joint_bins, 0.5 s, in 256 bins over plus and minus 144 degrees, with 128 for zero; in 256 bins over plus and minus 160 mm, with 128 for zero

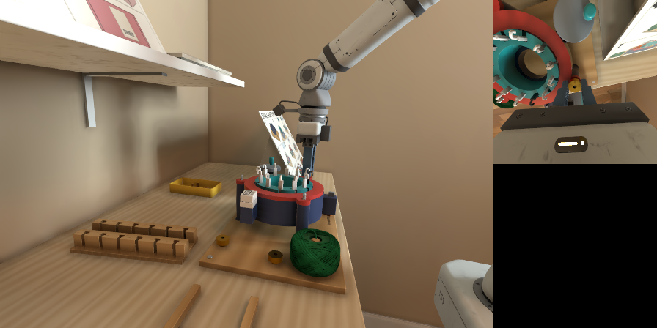R joints 23 9 117 0 54 159, 449 -163 907, 0 0 -100, -4 -100 0, 23. Torso joints 359. Base. Camera 362 482 1060, 36 -91 -22, -93 -37 3

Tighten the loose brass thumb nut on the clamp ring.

128 128 128 128 128 90 89 128 128 128 128
